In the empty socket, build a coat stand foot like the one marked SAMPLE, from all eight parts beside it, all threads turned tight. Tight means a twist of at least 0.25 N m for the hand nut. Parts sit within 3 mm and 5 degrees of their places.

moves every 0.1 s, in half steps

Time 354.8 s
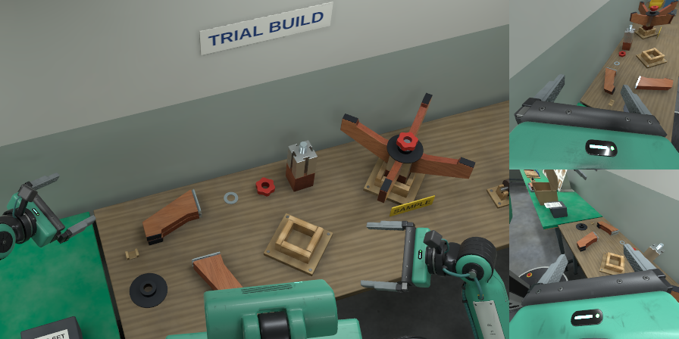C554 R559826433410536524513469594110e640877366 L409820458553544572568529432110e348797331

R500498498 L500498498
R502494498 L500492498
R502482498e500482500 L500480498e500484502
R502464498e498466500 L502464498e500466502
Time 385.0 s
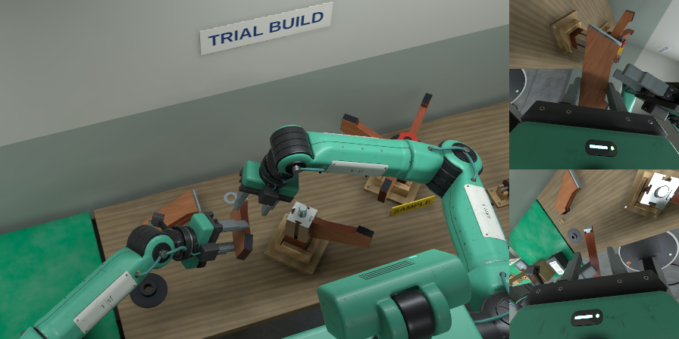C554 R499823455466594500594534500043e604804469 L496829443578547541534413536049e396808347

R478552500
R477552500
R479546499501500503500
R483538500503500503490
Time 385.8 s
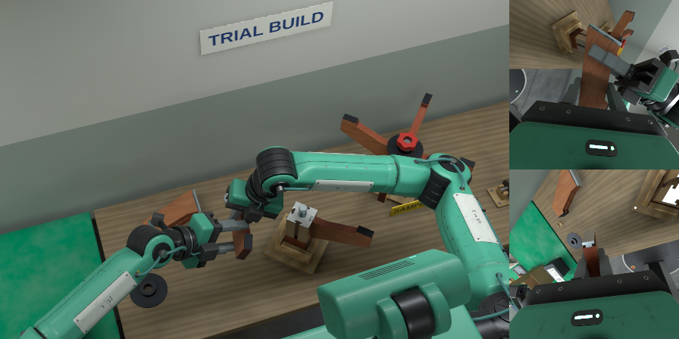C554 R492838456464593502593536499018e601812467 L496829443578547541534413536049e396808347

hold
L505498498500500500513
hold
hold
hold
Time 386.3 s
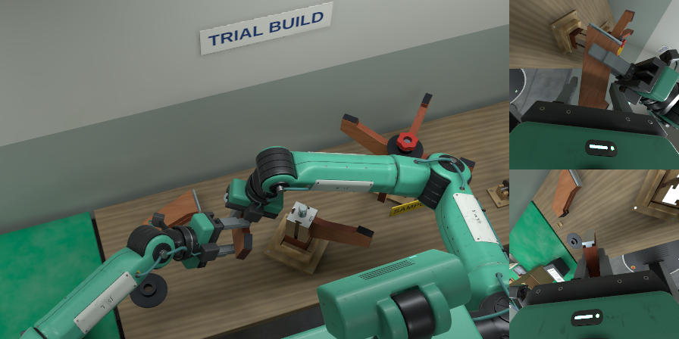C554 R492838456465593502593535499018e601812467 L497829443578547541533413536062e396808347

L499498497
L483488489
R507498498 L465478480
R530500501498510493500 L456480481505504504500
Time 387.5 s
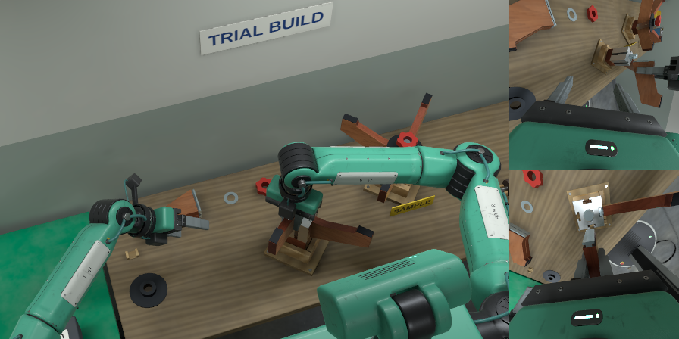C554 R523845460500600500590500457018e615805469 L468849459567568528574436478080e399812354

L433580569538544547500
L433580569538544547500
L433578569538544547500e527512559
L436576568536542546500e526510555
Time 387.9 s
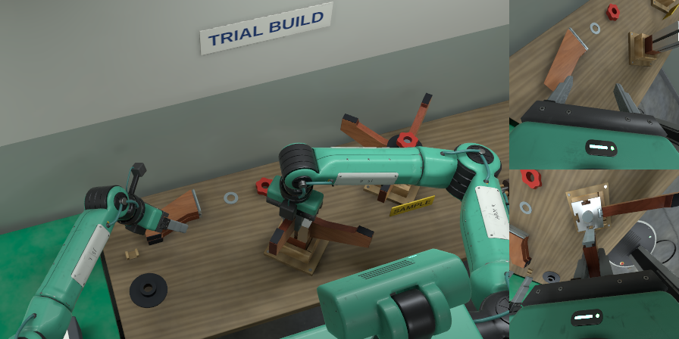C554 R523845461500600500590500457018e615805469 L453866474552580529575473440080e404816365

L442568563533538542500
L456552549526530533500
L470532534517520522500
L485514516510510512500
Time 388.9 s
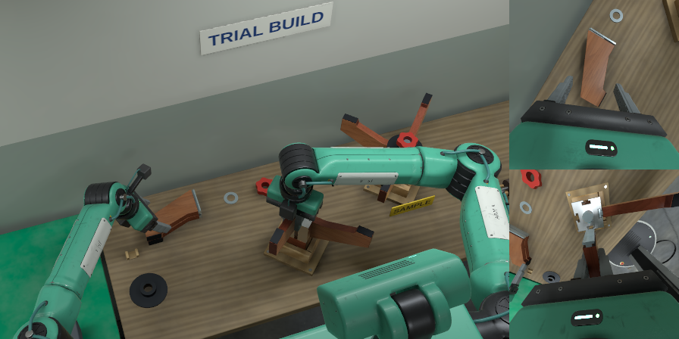C554 R523845461500600500590500457018e615805469 L445877484541585534564500423080e409819373

hold
hold
hold
R503508499 L509514505500500500492
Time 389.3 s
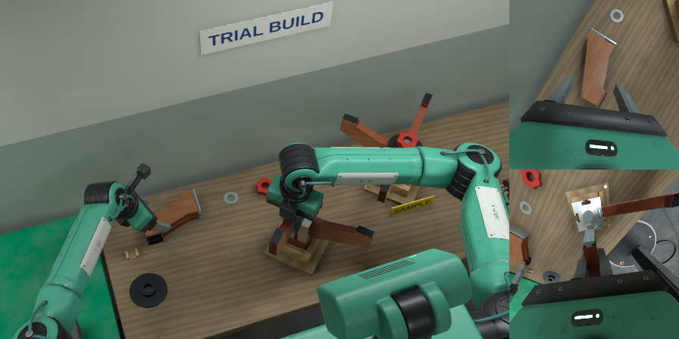C554 R523846461500600500590500457018e615805469 L444877484541585534564500423080e409819373

R504518500500502500500 L517530511501500498500
R504518500 L520536514
R503512499 L519530512503500499490
R501510498 L513516505502500501500
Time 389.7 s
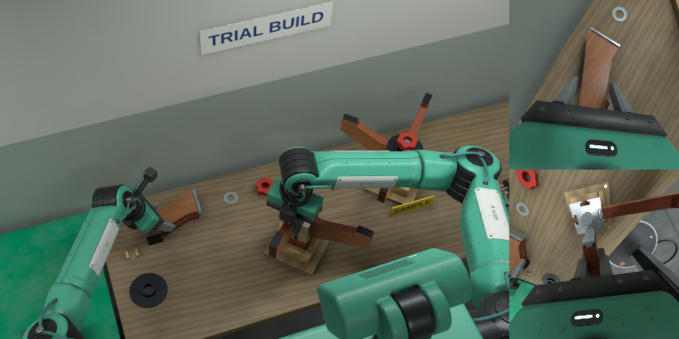C554 R523850461500600500590500457018e616807468 L448885487542584535564500423062e412822376

R501510498 L504502500500500500460
R503516499 L501496498500500500460
R503526499 L501498498500500500490
R503540499 L503498499500500500490
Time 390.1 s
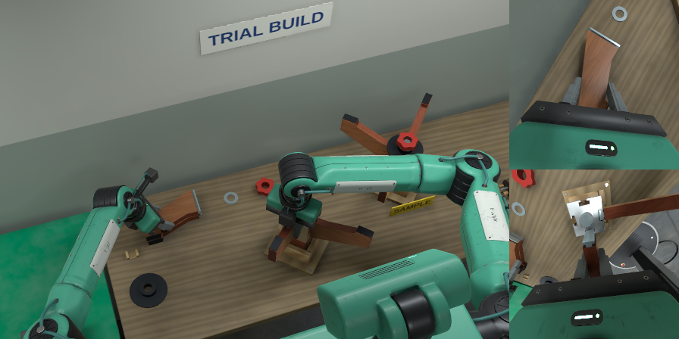C554 R523855461500600500590500457018e616809468 L448885487542584534564500423049e413823376

R503548499 L503498499500500500490
R503550499
R503544499
R503534499
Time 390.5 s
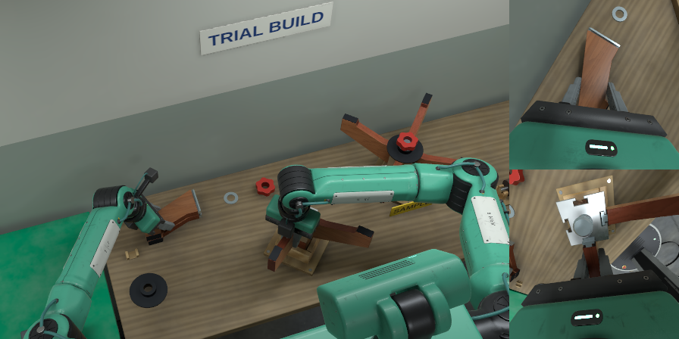C554 R523865461500600500590500457018e616814466 L448885487542584535564500423049e413823376

R503524499
R503512499
hold
hold
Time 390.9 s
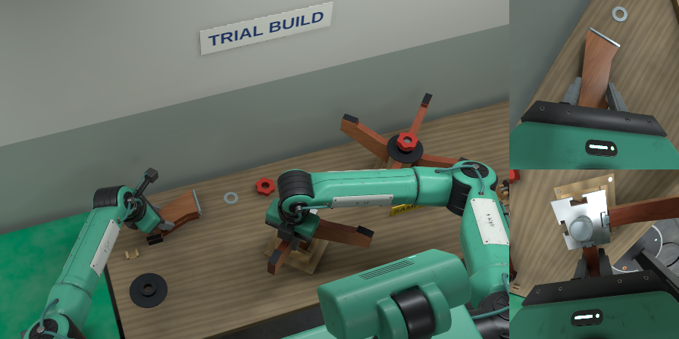C554 R523868461500600500590500457018e616816466 L448885487542584535564500423049e413823376

R502498501499500502524 L503474497500498500500
R502494501 L507448494498496499500
R502472501 L519428484494490493500
R501446496 L536422467486484486500
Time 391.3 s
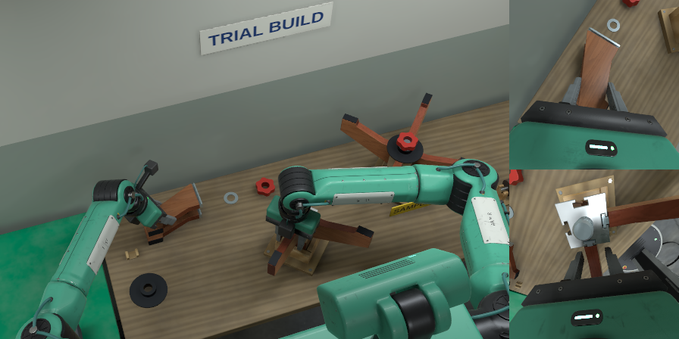C554 R523864461499600500590501457042e617815466 L451874485542584534568495427049e410819375

R500420496502500505500 L555420446480474480500
R495404492505498515500 L570422433474466473500
R473392486516496536500 L579424427471462470500
R453390478526492557508 L579422427469462469500
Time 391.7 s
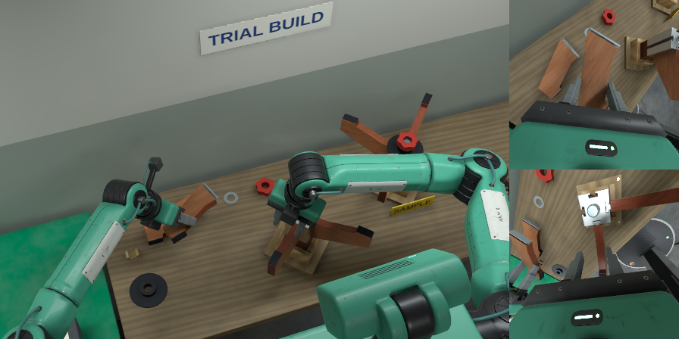C554 R519843459481598508589521460042e619808468 L465858471550581530580469449049e405814368

R438396472527492564500 L579424427469464469500
R432406472525492563500 L580422430469464469500
R441428475519494550500e505510498 L580422430471462470500e485476477
R460450481513496535500 L578424431470462472500
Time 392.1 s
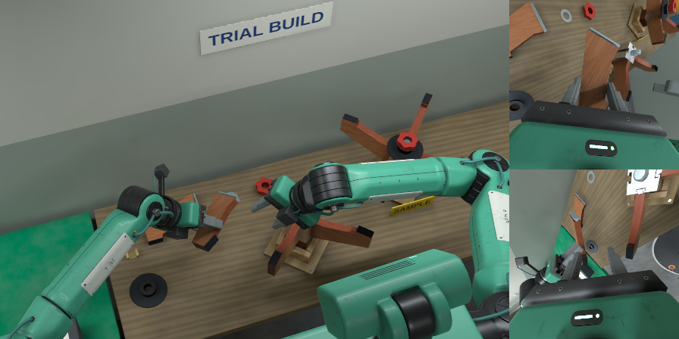C554 R506825454444580521575560471050e622809467 L481842456560575528580443482049e401810362

R481472488508498518500 L575426432470464472500
L568430438474468473500
L553448452480474480500
L536464467486482486500
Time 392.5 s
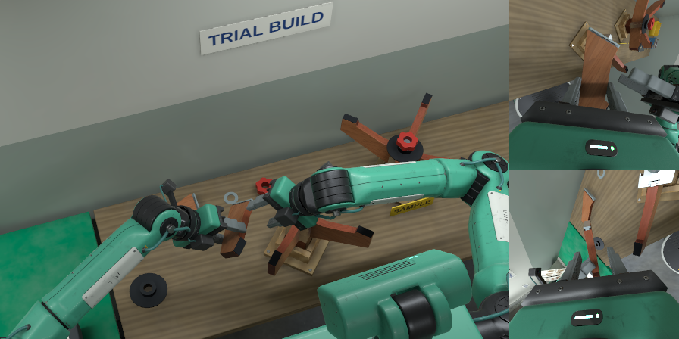C554 R504823453440577522572564473050e622809467 L493830444565570528571430510049e399806358

L521480484493492491500
hold
hold
hold
hold
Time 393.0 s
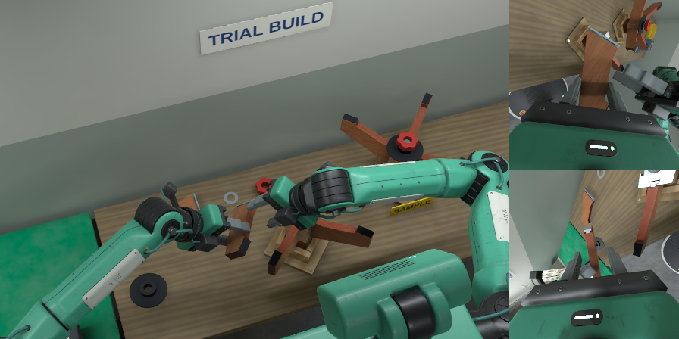C554 R504823453440577522572564473050e622809467 L495828443567569528568428513049e398806358

R484510503502500501492
R466524511
R459538512
R463544514
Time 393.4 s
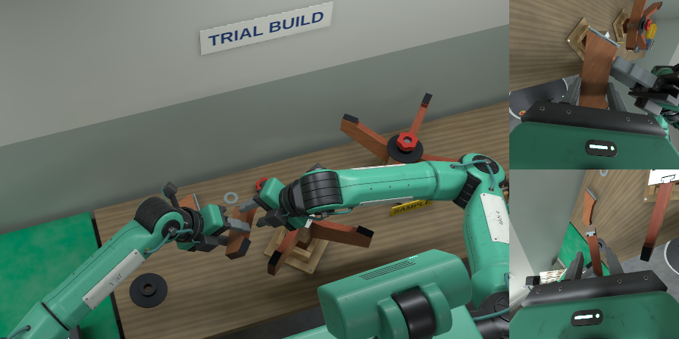C554 R498828455440577523572564473042e617812467 L495829443567569528568428513049e398806358

R468542511
R476534508502500501490
R488520504
R497504501500500500468
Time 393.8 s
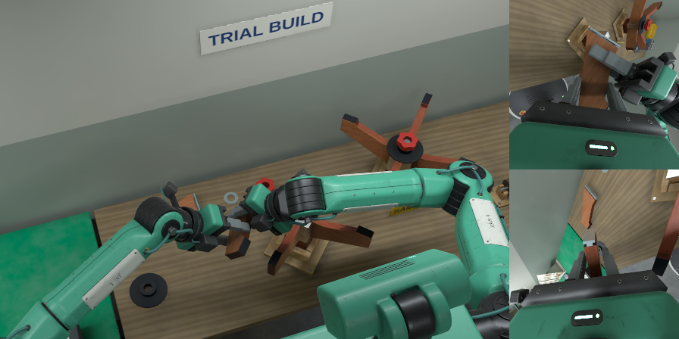C554 R492836457440576523572564474032e614817466 L495829443567569528568428513049e398806358

hold
hold
hold
L503498497500500500513
hold
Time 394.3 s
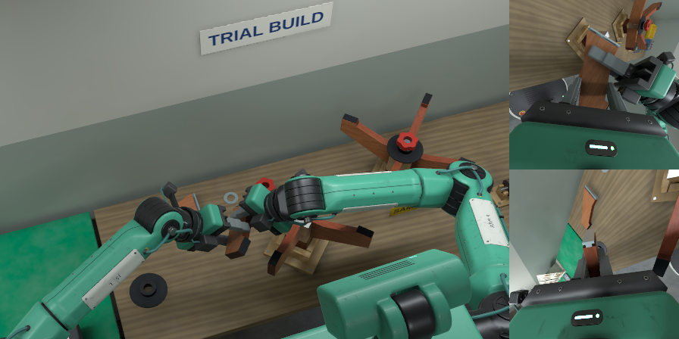C554 R492836457440577523572564474018e613816466 L495828443567569528568428513051e398806358

hold
hold
L499496497
L484480492
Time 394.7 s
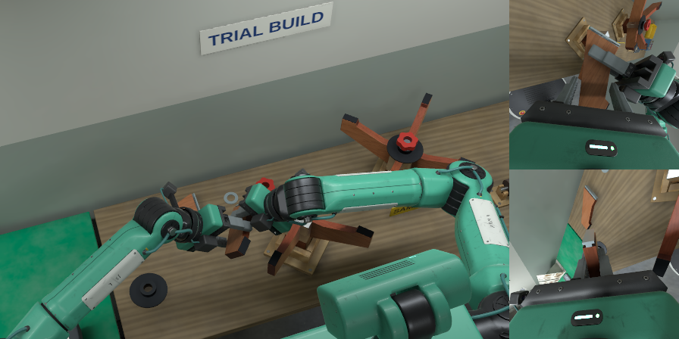C554 R492836457440577523572564474018e613816466 L494828443567569528568428513062e398806357

R504498500502496501500 L469466486502500501500
R517492511504484500500e526484504 L461470490503504503500
R533488525510470497500e552472505 L460488500506508507500
R548486542517452494500e571464504 L461516517511514511500
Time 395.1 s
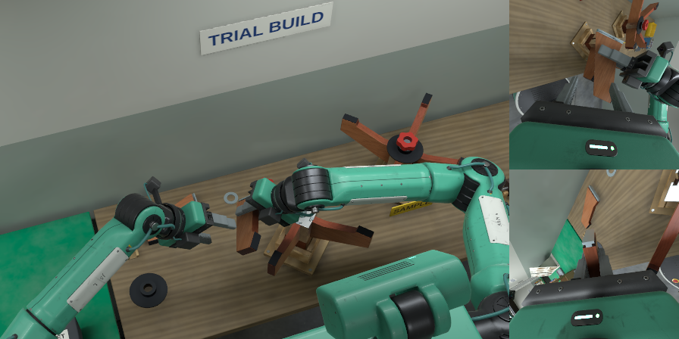C554 R497835461438577518576564489018e619813466 L485824442566570528571430508062e396803352

R559486548521436491500e575460501 L462544533515520516500
R560486546523428491500e567464498 L454570549520528520500
R555488542524426492500e548470497 L443582560525534524500
R550492536525426490500 L438590562528536528500
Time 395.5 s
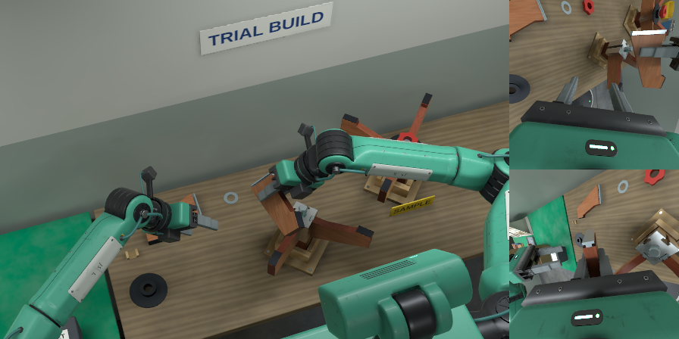C554 R509833471440580499573555540018e633806466 L474839453561575526580443480062e398807355

R546492532525424490500 L435590563529536530518
R543494527525424490500 L435592563529536530500
R542498525527424491500 L434590567530536528500
R538500523527426491500 L434590567530536528500
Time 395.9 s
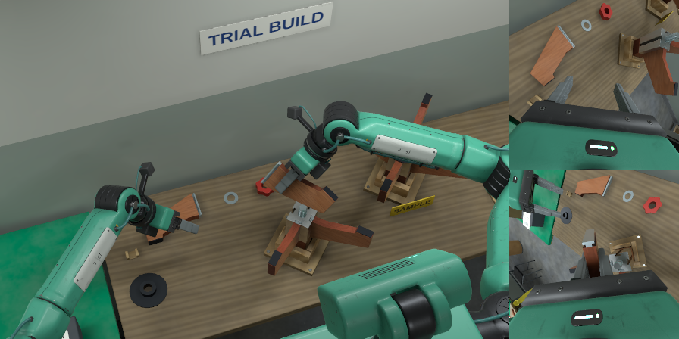C554 R518832477451586484542539582018e635802466 L460859468552581528579467449080e402814362

R535500522526426488500 L435588565529534530500
R535500522526424488500 L437586564527534530500
R535502522525426490500 L441578559527532525500
R536502522527426491500 L454560547522524521500
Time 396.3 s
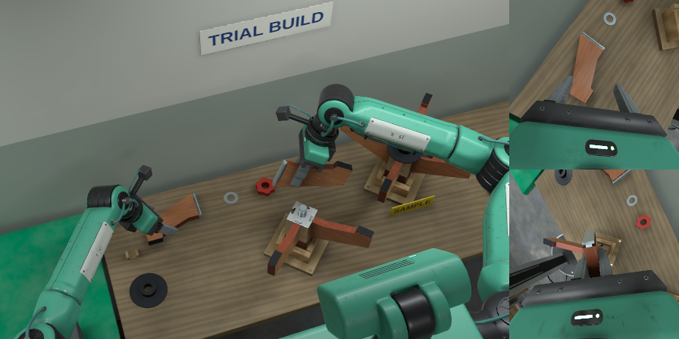C554 R525833483469593479493520598018e631799468 L447877481543584532568493427080e408820370

R536502522528426489500 L469538531516516515500
R535504522526426488500 L486516514508508507500
R533506521525426490500 L497504503503502503500
R532512518525426490500
